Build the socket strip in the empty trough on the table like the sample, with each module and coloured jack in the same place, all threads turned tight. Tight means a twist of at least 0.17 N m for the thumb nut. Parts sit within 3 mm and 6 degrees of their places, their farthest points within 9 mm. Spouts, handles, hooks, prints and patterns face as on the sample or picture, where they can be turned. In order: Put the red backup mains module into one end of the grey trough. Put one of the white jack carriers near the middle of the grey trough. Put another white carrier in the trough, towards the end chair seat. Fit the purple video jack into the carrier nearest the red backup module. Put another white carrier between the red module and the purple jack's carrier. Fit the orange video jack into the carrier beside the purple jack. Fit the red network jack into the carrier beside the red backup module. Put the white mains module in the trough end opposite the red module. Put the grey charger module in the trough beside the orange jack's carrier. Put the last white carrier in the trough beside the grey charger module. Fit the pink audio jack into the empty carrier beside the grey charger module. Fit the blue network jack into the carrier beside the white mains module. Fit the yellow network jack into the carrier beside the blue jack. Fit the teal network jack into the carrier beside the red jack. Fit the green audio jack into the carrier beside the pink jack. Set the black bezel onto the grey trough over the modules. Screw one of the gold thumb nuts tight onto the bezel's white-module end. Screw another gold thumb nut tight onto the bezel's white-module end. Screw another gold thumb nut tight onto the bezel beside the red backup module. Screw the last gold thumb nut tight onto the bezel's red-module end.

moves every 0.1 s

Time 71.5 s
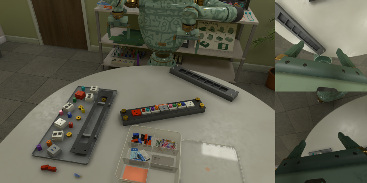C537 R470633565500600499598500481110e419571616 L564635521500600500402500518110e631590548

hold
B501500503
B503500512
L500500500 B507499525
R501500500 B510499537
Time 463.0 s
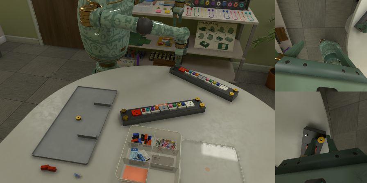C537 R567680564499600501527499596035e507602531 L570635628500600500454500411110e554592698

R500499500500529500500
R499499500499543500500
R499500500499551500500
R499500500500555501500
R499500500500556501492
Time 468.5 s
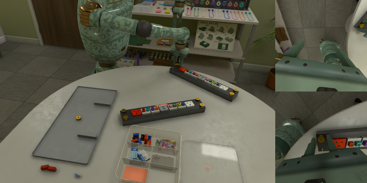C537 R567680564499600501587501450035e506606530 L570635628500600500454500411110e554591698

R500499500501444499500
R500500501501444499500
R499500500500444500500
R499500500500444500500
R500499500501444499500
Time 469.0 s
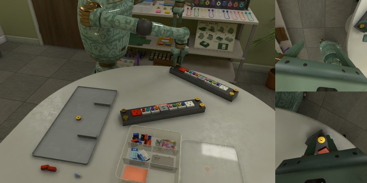C537 R567680564499600501587500550035e507604531 L570635628500600500454500411110e554591698

R500499500501446499500
R499499500500453500500
R499500500500462500500
R500500500500478500500
hold
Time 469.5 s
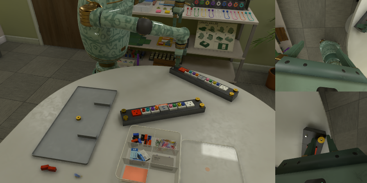C537 R567680564500600501528499596035e507603531 L570635628500600500454500411110e554591698

R499499500500499500500
hold
hold
R500499501500514500480
R500499501500530500500
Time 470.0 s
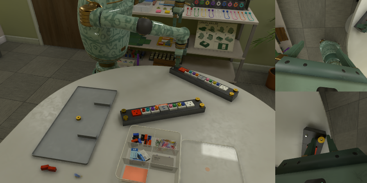C537 R567680564500600501535499594034e507603531 L570635628500600500454500411110e554591698

R499499501500543500500
R499499500499551500500e499506498
R499499500499555501500
R499499500500553501492
R499499500500541500500
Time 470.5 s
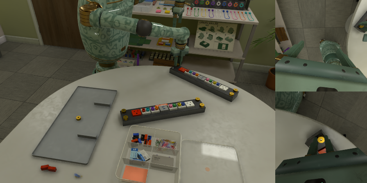C537 R567680564500600501595500530023e506605530 L570635628500600500454500411110e554591698

R499499500500527500500
R499499500500520500500
R499499500500518501500
R499499500500518501500
R499499500499521500500
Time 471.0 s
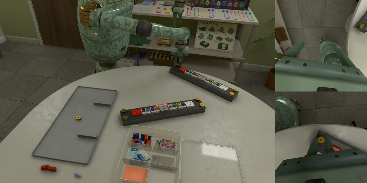C537 R567680564500600501600501492023e506606530 L570635628500600500454500411110e554591698

R499499500499534500500
R499499500500547501500
R499499500500554501500
R498499500499556501500
R498499500499556501500
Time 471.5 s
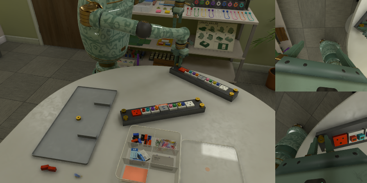C537 R567680564500600501557501418023e506607530 L570635628500600500454500411110e554591698

R498499500500556501500
R498499500500556500500
R498499500499556501500
R498499500499556501500
R498499500499556501500
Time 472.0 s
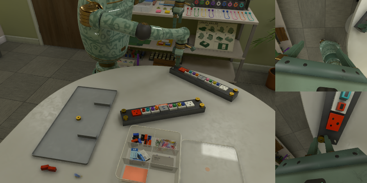C537 R567680564500600501458501409023e505609529 L570635628500600500454500411110e554591698

R498499500500556501500e498509499
R500499500500491500500
R500500499500467499500
hold
hold
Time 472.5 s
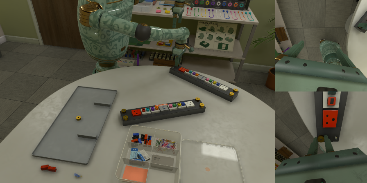C537 R567680564500600501447501415022e505610529 L570635628500600500454500411110e554591698

hold
R500500499500512500500
R500499499500525500500
R500499499500531500500
R500499499499533500500
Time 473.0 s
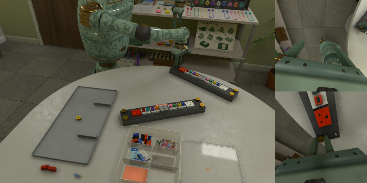C537 R567680564500600501421501438022e505611529 L570635628500600500454500411110e554591698

R500499499499532500500
R499499500500528500500
R499499500500517500500
hold
hold
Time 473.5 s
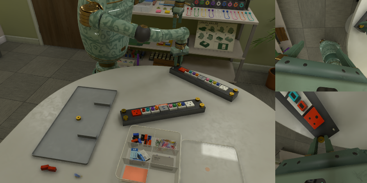C537 R567680564500600501406500467023e505612529 L570635628500600500454500411110e554591698

R499500500500509500500
R499500500500516500500
R499500500500512501500
hold
R499499500500501500500
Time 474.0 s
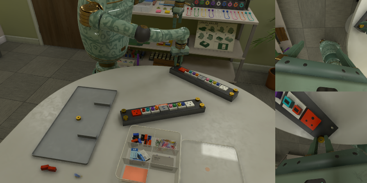C537 R567680564500600501402500482022e505613529 L570635628500600500454500411110e554591698

hold
hold
R499499500500508500500
R499499501500515500500
R499499500500512500500
hold
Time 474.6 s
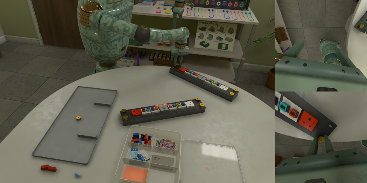C537 R567680564500600501400500495022e504613529 L570635628500600500454500411110e554591698

hold
R499499500500501500510
hold
hold
R500500500
R500498500
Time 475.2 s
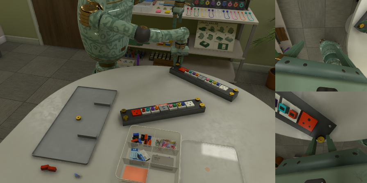C537 R567680564500600501400500497032e504613529 L570635628500600500454500411110e554591698

R499490500
R497481496
R489480481500498500500
R479483464500496500500
R470490453500494501500
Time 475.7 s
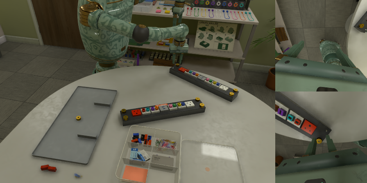C537 R563673556500600501400501494032e501609518 L570635628500600500454500411110e554591698

R467496449500491501500
R464499449500488501500
R463500449500485500500
R462500450500484500500
R461500451500484501500
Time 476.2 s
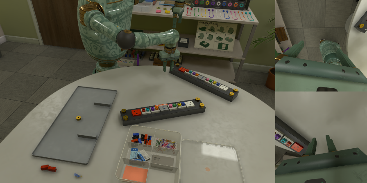C537 R544672529501600501404501471032e482605492 L570635628500600500454500411110e554591698

R459500452500484501500
R458500453500484501500
R457500454500484501500
R456500456500483501500
R455500457500483500500
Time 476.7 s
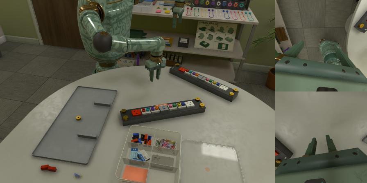C537 R522672504500600501417501444032e457601476 L570635628500600500454500411110e554591698

R454499458500484500500
R453499460500485501500
R452500461500485501500
R452500462500484500500
R451499464500484500500
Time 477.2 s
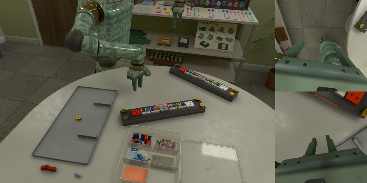C537 R497672482501600501437501422032e427598472 L570635628500600500454500411110e554591698

R449499465499484501500
R448499467499484501500
R447500468500484501500
R447500468500484500500
R447499470500484500500
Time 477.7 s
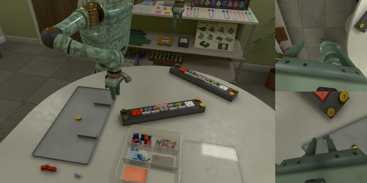C537 R469672464500600500463500407032e400597478 L570635628500600500454500411110e554591698

R446499472500484500500e461500519
R445499473500484501500e464502520
R444500474500484501500
R444502476500487500500
R446505478499489500500
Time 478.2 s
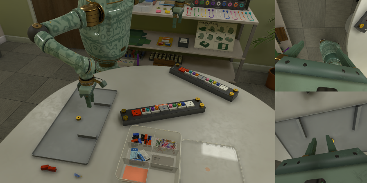C537 R442672450500600501488501401032e382597489 L570635628500600500454500411110e554592698

R457515483499492501500e486501512
R470525489500495501500e495505504
R485525494
R495518498
R499509500
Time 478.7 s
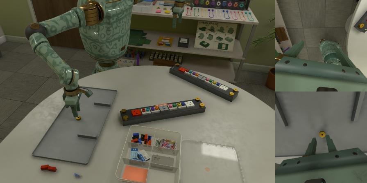C537 R425682444500600501498501400032e379598491 L570635628500600500454500411110e554591698

hold
R500500501
hold
hold
hold
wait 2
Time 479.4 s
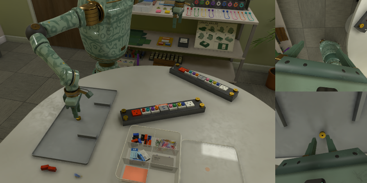C537 R425683444500600500498500400032e379598491 L570635628500600500454500411110e554591698

R501500498
R502501497500499499500
R503501497
R502503497
R501510498
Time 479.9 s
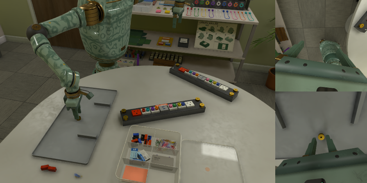C537 R426684442500600500499500400032e381598490 L570635628500600500454500411110e554591698

R500516500
R499512500
hold
hold
R500499501499500500480
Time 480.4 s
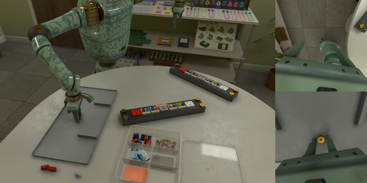C537 R426689442500600500499500400032e383598489 L570635628500600500454500411110e554591698

hold
hold
hold
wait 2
R500489500
R502478500
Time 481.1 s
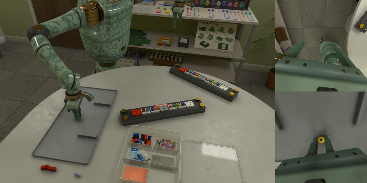C537 R426685442500600499499499400022e382598489 L570635628500600500454500411110e554591698

R510466503500498500500e494499505
R521460508501496500500
R537467515501492501500
R550480521500489501500
R557491524500486500500
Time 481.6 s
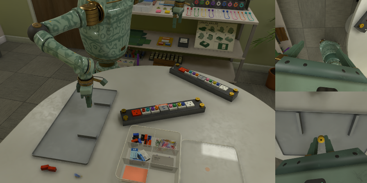C537 R444670449500600499512499401022e384596488 L570635628500600500454500411110e554591698

R557498526501484499500
R556500529501482499500
R555500530500482500500
R554499531500482500500
R554499533500482499500
